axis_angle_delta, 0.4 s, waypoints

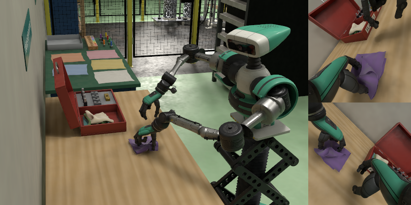R 499 -205 89, 1 0 -100, 99 13 1, 43, tips 15 18 124, 24 76 125, 6 76 125, -10 40 66, -21 39 59. L 564 -35 19, 3 -4 -100, -74 67 -5, 63, tips 14 -7 127, 23 -85 127, 6 -85 125, -10 -40 62, -21 -39 56. Base. Camera 961 1473 951, -25 -88 -41, -96 26 2

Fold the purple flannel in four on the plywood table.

right position: 0.1 0.1 -0.1; rotation: 0.03 0.11 -0.99 0.9; thumb: 0.0 0.0 0.0; index: 0.0 0.0 0.0; middle: 0.0 0.0 0.0; ring: 0.0 0.0 -0.1; little: 0.0 0.0 -0.1
left position: 0.7 -0.4 -0.3; rotation: -0.63 -0.64 -0.45 0.7; gripper: 9.1; thumb: 0.1 1.7 -0.4; index: 0.1 -1.6 -0.3; middle: 0.0 -1.6 0.0; ring: 0.0 0.0 0.3; little: 0.0 0.1 0.3
base: 0.0 0.0 0.0
